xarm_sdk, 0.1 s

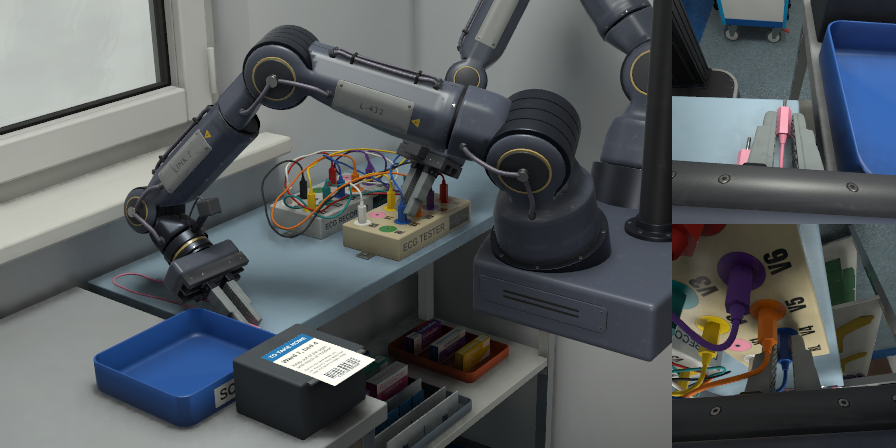R 384 29 63, 15 54 -83, -97 25 -1, 13. L 379 420 17, -83 6 -56, 7 100 0, 13. Base. Camera -616 1417 707, 59 -72 -36, -78 -63 -3
right.set_servo_cartesian([384.3, 28.6, 62.7, -179.6, 34.0, -104.5])
right.set_gripper_position(102)
left.set_servo_cartesian([379.5, 419.7, 16.9, 179.6, -56.1, 176.5])
left.set_gripper_position(100)
base.move(0.0, 0.0, 0.0)

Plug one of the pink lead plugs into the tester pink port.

right.set_servo_cartesian([383.9, 26.8, 52.3, -180.3, 33.0, -105.4])
right.set_gripper_position(195)
left.set_servo_cartesian([380.1, 419.8, 16.9, 179.6, -56.0, 176.5])
left.set_gripper_position(3)
base.move(-0.1, -0.2, 0.0)
